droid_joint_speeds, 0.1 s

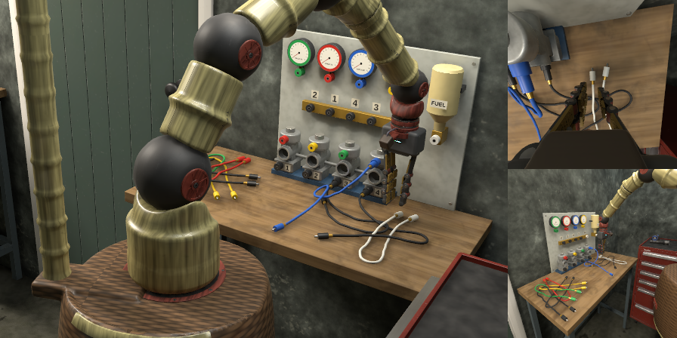R joints 37 31 23 79 1 45 -10, 563 -401 73, 4 -1 -100, -46 -89 -1, 23. Torso joints 241. Base. Camera -915 -298 746, 91 15 -39, 18 -98 3

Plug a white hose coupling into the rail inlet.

[-0.01, 0.03, 0.00, -0.03, 0.00, 0.00, 0.01, 0.83, 0.000, 0.000, 0.000, 0.00]
